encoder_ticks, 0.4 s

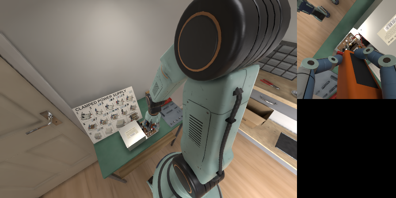R joints 9 8 143 6 23 -24, 290 -38 171, 3 2 -100, 98 18 3, 33, tips 0 -16 144, 27 9 145, -23 19 145. Torso joints 317. Base. Camera 34 165 769, 56 -39 -73, -57 -82 0
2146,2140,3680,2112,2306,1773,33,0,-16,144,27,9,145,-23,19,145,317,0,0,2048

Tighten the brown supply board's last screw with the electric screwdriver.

2144,2119,3582,2091,2426,1913,18,0,10,128,-11,-10,120,10,-1,123,317,0,0,2048
